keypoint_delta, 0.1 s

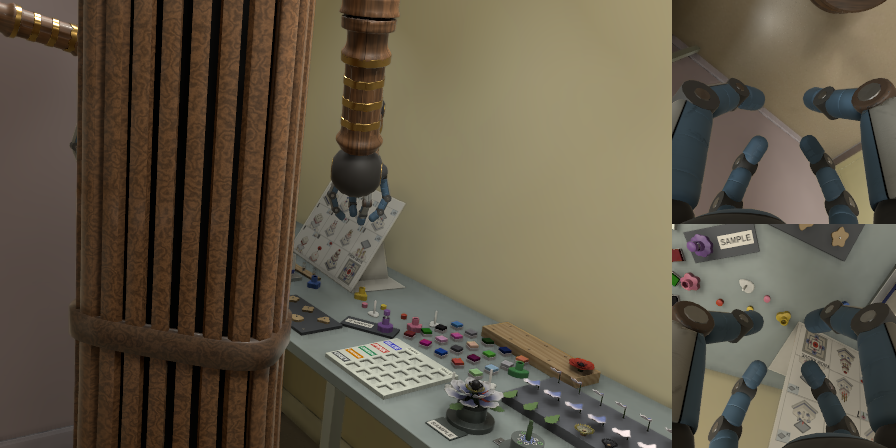R 103 448 1824, 0 100 0, -21 0 98, 64, tips 0 -42 179, 42 0 178, 0 41 179, -41 0 179. L -535 363 1720, 0 100 0, 56 0 -83, 60, tips 0 40 179, 40 0 179, 0 -40 179, -39 0 179. Base. Camera 709, 3 25 97, 99 -10 0

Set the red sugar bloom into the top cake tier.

R543514472495501494505501505t500500500i500500500m500500500r500500500 L500500500503500496498500503t500500500i500500500m500499500r499500500 B500500500
